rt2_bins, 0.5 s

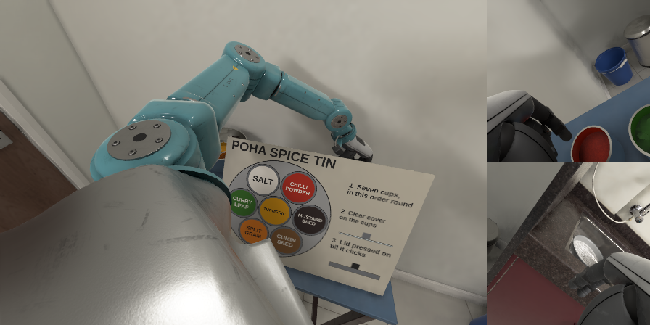R 415 -500 999, 0 -1 -100, 67 -74 0, 96, tips 15 -12 123, 21 106 124, 4 106 125. L 573 356 922, 0 0 -100, -92 40 0, 41, tips 16 -8 125, 15 -85 126, 6 -43 74. Base. Head 68 45. Camera 88 75 1398, 26 66 -71, 93 -37 0

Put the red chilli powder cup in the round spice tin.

0 128 128 128 128 128 128 0 128 128 128 128 128 128 128 128 128 138 119 127 128 129 117 146 128 128 128 128 128 128 128 128 128 128 128 128 128 128
